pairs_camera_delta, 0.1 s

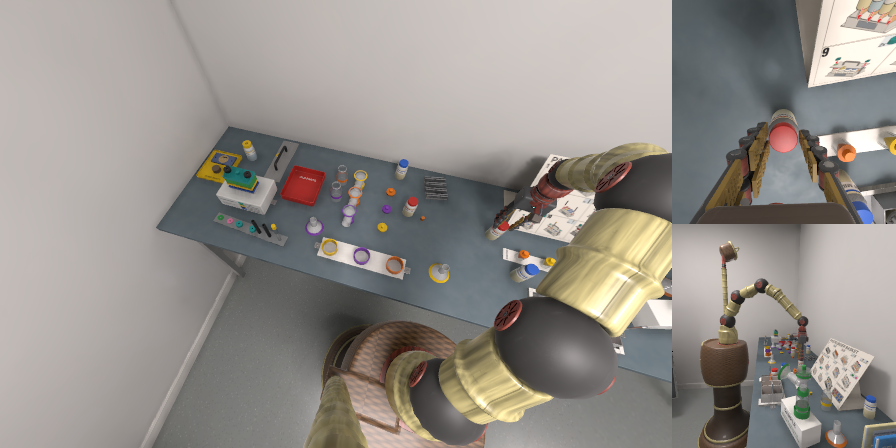R 616 -1 898, 1 47 88, 91 36 -20, 41. Base. Camera 896, 0 -47 -88

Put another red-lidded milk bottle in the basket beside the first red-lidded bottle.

position x=+0 y=+0 z=+0 grip=-10 | base forward=+0 left=+0 turn_left=+0.0
